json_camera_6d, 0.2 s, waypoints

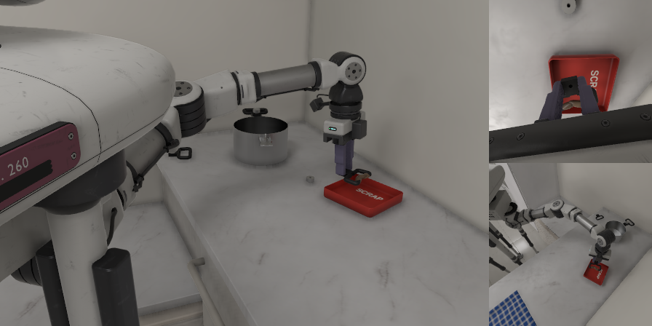R 226 9 1098, 5 93 36, 61 -32 72, 23. Base. Camera 518, 0 -92 -40
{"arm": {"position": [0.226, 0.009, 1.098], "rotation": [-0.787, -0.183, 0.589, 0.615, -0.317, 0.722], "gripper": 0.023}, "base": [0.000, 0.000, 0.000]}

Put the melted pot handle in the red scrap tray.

{"arm": {"position": [0.237, 0.034, 1.100], "rotation": [-0.850, -0.131, 0.509, 0.521, -0.337, 0.784], "gripper": 0.014}, "base": [0.000, 0.000, 0.000]}
